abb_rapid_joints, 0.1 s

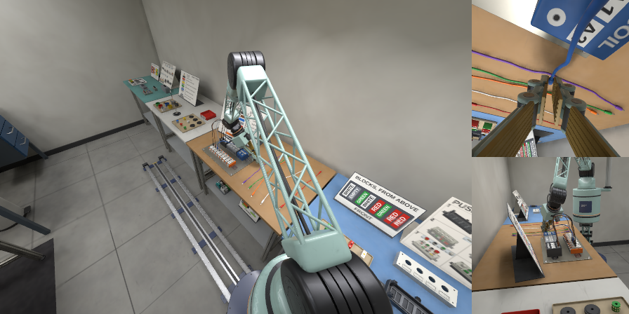R joints 6 65 83 -32 66 -26, 755 -243 55, -49 -43 -76, 67 -74 -1, 8. Torso joints 227. Base. Head -20 44. Camera 58 182 861, 67 -25 -70, -34 -94 0
MoveAbsJ [6.2,65.1,83.0,-31.9,65.6,-25.9], vmax, fine, tool0;
g_MoveTo 8.0;
Set_torso [227.4];
Set_base [0.0,0.0,0.0];
Set_head [-20.1,44.1];

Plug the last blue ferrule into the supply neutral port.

MoveAbsJ [9.5,60.3,84.1,-21.3,61.2,-33.8], vmax, fine, tool0;
g_MoveTo 0.4;
Set_base [0.0,0.1,0.0];
